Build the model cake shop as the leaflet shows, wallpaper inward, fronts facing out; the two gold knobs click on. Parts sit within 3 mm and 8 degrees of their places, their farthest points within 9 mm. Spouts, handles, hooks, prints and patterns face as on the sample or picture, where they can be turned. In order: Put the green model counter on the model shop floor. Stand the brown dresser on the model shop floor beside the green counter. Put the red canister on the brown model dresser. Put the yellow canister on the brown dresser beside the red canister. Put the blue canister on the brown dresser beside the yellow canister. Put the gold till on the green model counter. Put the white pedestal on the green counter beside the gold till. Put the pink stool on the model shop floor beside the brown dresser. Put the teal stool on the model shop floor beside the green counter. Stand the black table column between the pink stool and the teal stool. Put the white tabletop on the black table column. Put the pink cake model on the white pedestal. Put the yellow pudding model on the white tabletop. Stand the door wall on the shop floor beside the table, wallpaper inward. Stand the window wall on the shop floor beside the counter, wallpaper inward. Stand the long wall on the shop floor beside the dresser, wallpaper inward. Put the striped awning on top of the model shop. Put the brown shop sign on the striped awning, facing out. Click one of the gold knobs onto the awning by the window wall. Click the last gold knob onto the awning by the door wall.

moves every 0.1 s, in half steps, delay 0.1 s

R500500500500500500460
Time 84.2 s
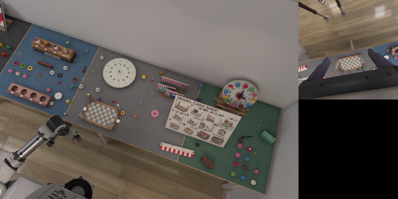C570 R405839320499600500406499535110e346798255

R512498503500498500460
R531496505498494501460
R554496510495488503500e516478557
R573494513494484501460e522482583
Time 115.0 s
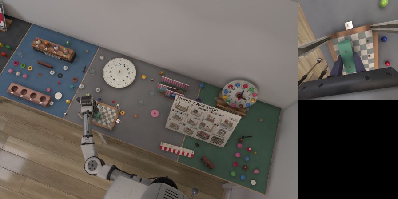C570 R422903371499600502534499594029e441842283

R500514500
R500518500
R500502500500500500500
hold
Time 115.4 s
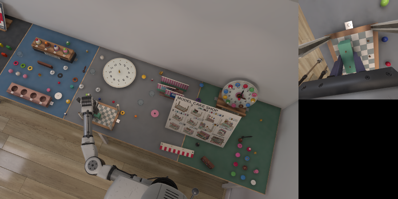C570 R422903371499600502534499594029e441842283

hold
hold
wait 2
R500502500500500500512
hold
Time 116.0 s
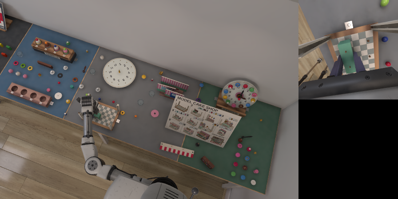C570 R422903371499600502534499594029e441842283

hold
hold
hold
R500484500
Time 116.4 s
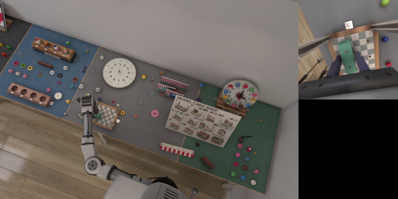C570 R422904371499600502534499594041e441842283

R500464500
R504440500500498500500
R512424497500496500496
R533418491501486502500e490458485
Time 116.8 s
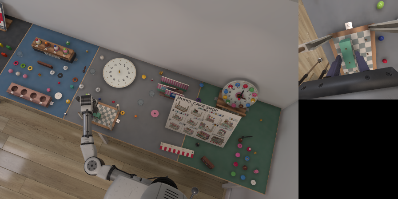C570 R422897371499600502533499594041e441840282

R560422483501474502500e489462476
R581436475501466502500e489470472
R588448472500462500500
R594460469498462501500
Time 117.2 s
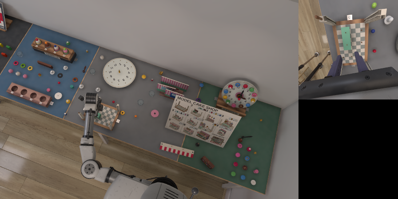C570 R433881368497600503518498598037e439832278

R595466471498462501500
R596474470500460500500e497492493
R594478469500460500500e498478492
R594480469498460501500e500454496
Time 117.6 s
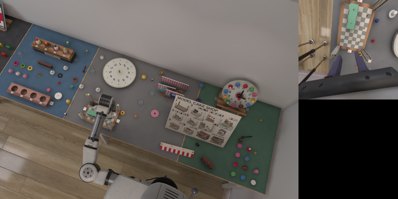C570 R453873361496600501490498599037e438830274

R594484469498460501500e503456501
R595486466498460501500e504472509
R595486466498460501500e505484515
R593488467498460501500e508482523
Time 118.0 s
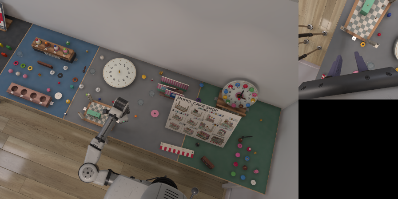C570 R472870354494600500462498593037e438822274

R592492465498462501500
R594492464498462501500
R594492464498460501500e514480535
R592496465497460499500e514478535
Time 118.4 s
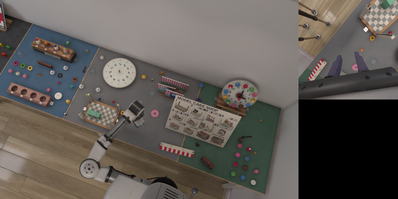C570 R491868347493600497438498578037e440819279

R591498464497460499500
R591498464497460499500
R593498463498460501500e525480548
R592500461498460501500e530474550
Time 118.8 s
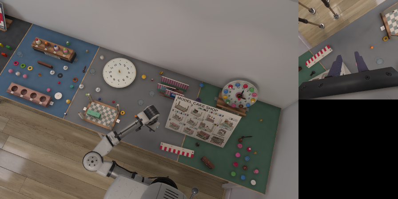C570 R510867339494600494418499558037e444815288

R592502461497462499500e533474551
R592502461497462499500e539476555
R592502461497460499500e542478555
R591504459497460499500e543494559
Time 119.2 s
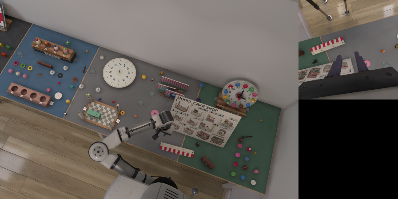C570 R530867331496600491406499533037e451809299

R591506459497460499500
R591508459497460499500
R591510459497460499500
R590512457496460497500
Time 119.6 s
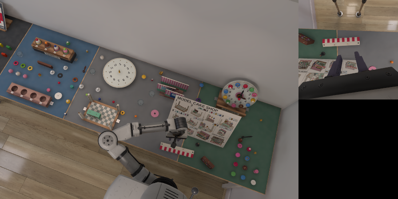C570 R548869323499599489400499505037e461807311

R590514457496460497500e570478551
R590516457496462497500e576476548
R590518457497462499500e582478547
R590520457497460499500e585496548
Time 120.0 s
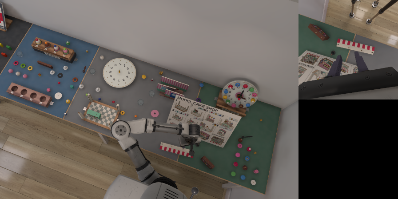C570 R567872314503599487403500477037e477802323

R590524455496460497500e590508546
R590532455496460497500
R590540455498460496500
R579548461499466498500
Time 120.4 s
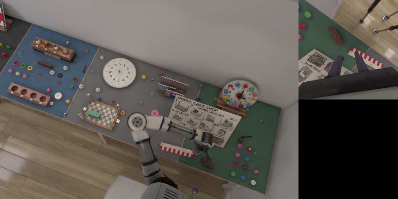C570 R586877304508599486413500450037e496802332

R564554467499472498500
R543552479499480498500e556512516
R523544487499488498500
R509526496
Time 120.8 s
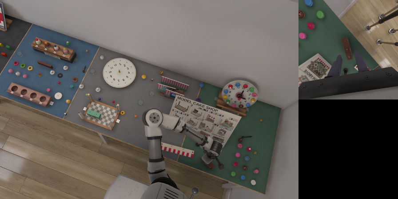C570 R600887297512598487425500433037e514804337

R502510499
hold
hold
R500512500
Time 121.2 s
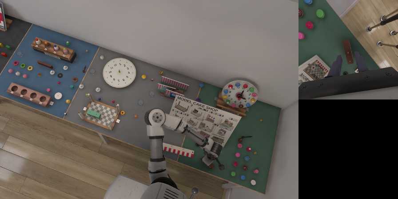C570 R601891297512598487427500432037e516805338

R500526500
R502536499500502500500
R503538496
R503534496
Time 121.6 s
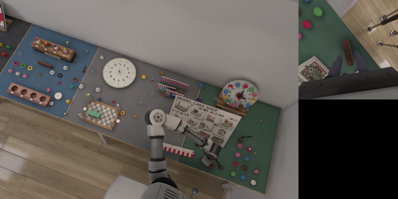C570 R601895297512598487427500432037e517808339

R501526497
R501518497e505502502
R502512499
R502506499
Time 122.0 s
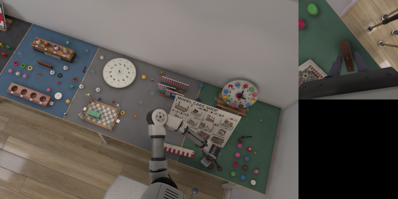C570 R602901296512598487426500432037e519811340

hold
hold
R500500500500500500476
hold
hold
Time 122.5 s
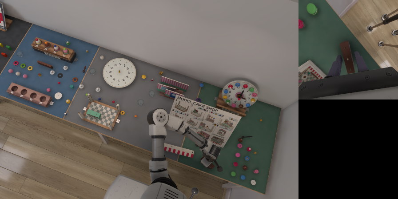C570 R602902296512598487426500432037e520811340

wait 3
R500500500500500500492
hold
hold
R500482500
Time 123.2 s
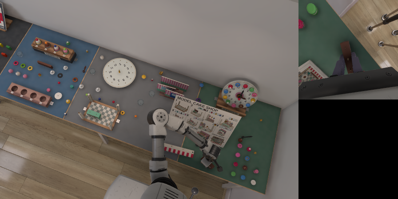C570 R602902296512598487426500432019e520811340

R497462504
R486446513500498500500
R472440524500496500500
R455442541500492500500e419462479
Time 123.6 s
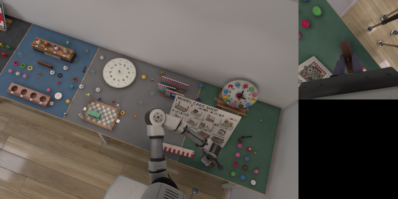C570 R600894298512598487427500432019e516808339

R441452552500490500500e405470472
R431462559500488500500e400480466
R424470560500488500500e399488459
R421476557500488500500e401492454
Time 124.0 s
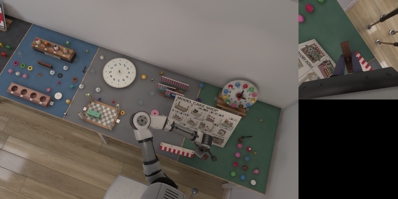C570 R587884309514598488432501426019e497802333

R418482556500488500500e405498450
R417488553501488502500e411498447
R416490551501488502500e418500444
R421492544500488500500e430502445
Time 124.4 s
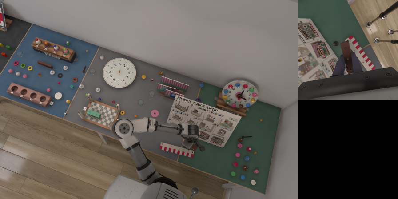C570 R570881320515598490439501421019e477801323

R431494537500490500500e441502450
R448498527500492500500
R464500517
R480500509
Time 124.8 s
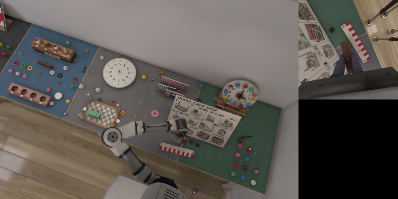C570 R557880327516598491444501417019e464802312

hold
hold
hold
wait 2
B501502500
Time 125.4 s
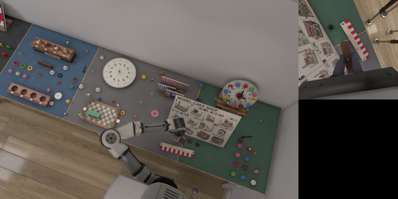C570 R556880328515598491444501417019e462802310

B502506500
B503512500
B504517500
B505521500
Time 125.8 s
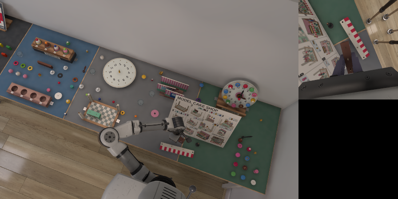C570 R553880329515598491444501417019e460802312

B506525500
B507529500
B508533501
B509536501
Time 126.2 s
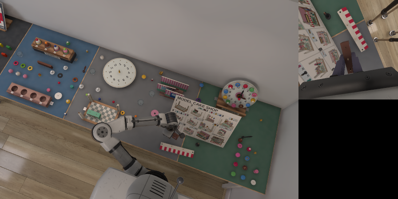C570 R544880336515598491444501417019e452802318

B510538500
B511540500
B511543500
B511544500
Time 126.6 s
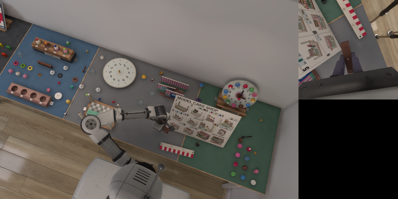C570 R530880345515598491445501417019e438802327

B511545500
B511545501
B511545501
B511544500
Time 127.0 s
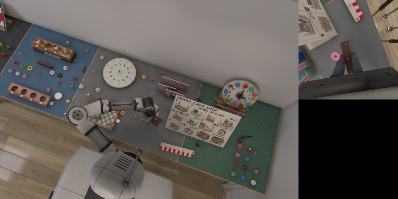C570 R513880356515598491445501417019e422802337

B511543500
B511541500
B510539501
B509536500
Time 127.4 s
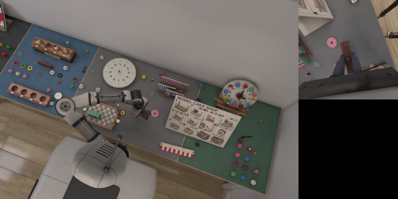C570 R498880366515598491445501417019e406802348

B508532500
B507529500
B506525501
B505521500
